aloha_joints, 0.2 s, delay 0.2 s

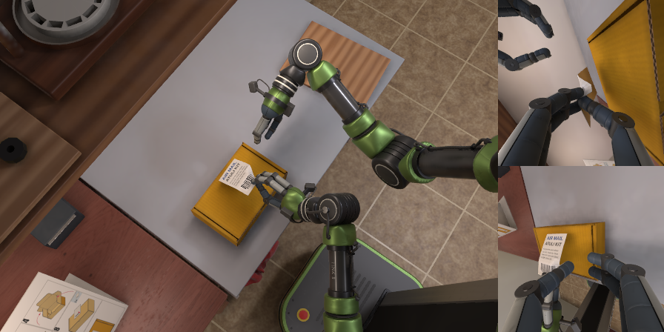R joints 10 18 93 75 -107 107, 559 -133 925, 0 50 -86, 1 -86 -50, 20, tips 0 -19 146, 12 18 146, -12 18 146. L joints -53 -5 111 -40 -93 30, 494 -29 907, 97 -2 -24, -21 43 -88, 0, tips 0 3 144, 12 -4 145, -12 -5 145. Torso joints 598. Base. Camera 330 244 1994, 18 -26 -95, -81 -59 0
[-0.918, -0.082, 1.938, -0.700, -1.626, 0.523, 0.00, 0.000, 0.003, 0.144, 0.012, -0.004, 0.145, -0.012, -0.005, 0.145, 0.176, 0.317, 1.622, 1.303, -1.860, 1.863, 0.16, 0.000, -0.019, 0.146, 0.012, 0.018, 0.146, -0.012, 0.018, 0.146, 0.598, 0.000, 0.000, 0.000]

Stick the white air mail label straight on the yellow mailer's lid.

[-0.926, -0.090, 1.913, -0.702, -1.609, 0.546, 0.00, 0.000, -0.003, 0.141, 0.012, 0.001, 0.142, -0.012, 0.003, 0.142, 0.176, 0.317, 1.621, 1.303, -1.860, 1.863, 0.16, 0.000, -0.019, 0.145, 0.012, 0.018, 0.146, -0.012, 0.018, 0.146, 0.598, 0.000, 0.000, 0.000]
